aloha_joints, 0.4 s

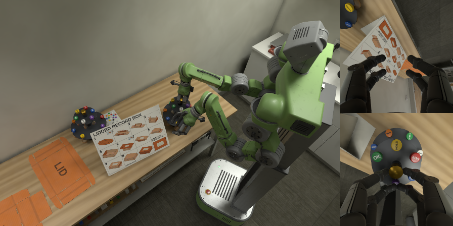R joints -22 0 89 20 54 -140 159, 517 -22 227, -1 0 -100, 12 -99 0, 27, tips 18 -22 146, 18 21 147, -18 8 142, -18 -6 141. L joints -9 -37 72 107 94 150 55, 438 238 310, 47 30 -83, -55 84 0, 46, tips 19 31 147, 18 -31 146, -18 -31 147, -18 31 146. Torso joints 764. Base. Camera 174 880 1324, 27 -55 -79, -88 -48 4
[-0.152, -0.641, 1.263, 1.865, 1.637, 2.625, 0.952, 0.36, 0.019, 0.031, 0.147, 0.018, -0.031, 0.146, -0.018, -0.031, 0.147, -0.018, 0.031, 0.146, -0.380, 0.008, 1.545, 0.347, 0.950, -2.449, 2.775, 0.21, 0.018, -0.022, 0.146, 0.018, 0.021, 0.147, -0.018, 0.008, 0.142, -0.018, -0.006, 0.141, 0.764, 0.000, 0.000, 0.000]

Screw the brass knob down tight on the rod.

[-0.152, -0.640, 1.263, 1.863, 1.637, 2.625, 0.951, 0.36, 0.019, 0.030, 0.147, 0.018, -0.031, 0.146, -0.018, -0.031, 0.147, -0.018, 0.031, 0.146, -0.359, 0.027, 1.459, 0.453, 1.011, -2.534, 2.173, 0.33, 0.018, -0.030, 0.146, 0.018, 0.029, 0.146, -0.018, 0.025, 0.146, -0.018, -0.025, 0.146, 0.763, 0.000, 0.000, 0.000]
